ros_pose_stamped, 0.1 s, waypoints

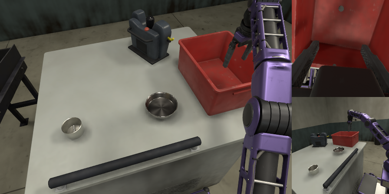R 577 -287 243, 13 -6 -99, 12 -99 8, 80. Camera 90 205 713, 65 -16 -75, -28 -96 -4
pose: {position: {x: 0.5773, y: -0.2875, z: 0.2425}, orientation: {x: 0.996, y: 0.062, z: 0.061, w: 0.034}}
gripper: {position: 0.0800}

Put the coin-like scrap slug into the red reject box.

finished: true
